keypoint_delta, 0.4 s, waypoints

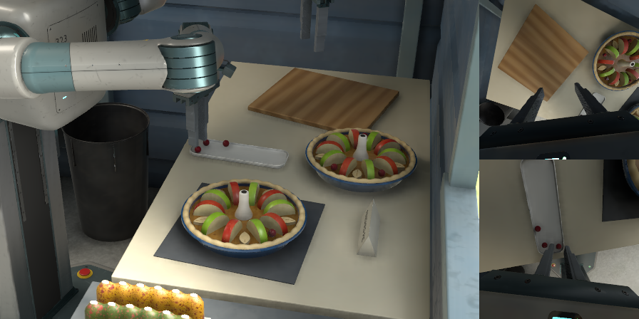R -91 913 1660, 0 100 0, -52 0 -85, 26. L 193 738 1862, 0 100 0, 32 0 -95, 80. Base. Camera 958, 1 51 86, 100 -1 0

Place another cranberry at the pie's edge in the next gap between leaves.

R501515501499500500499500500 L500500500 B500500500
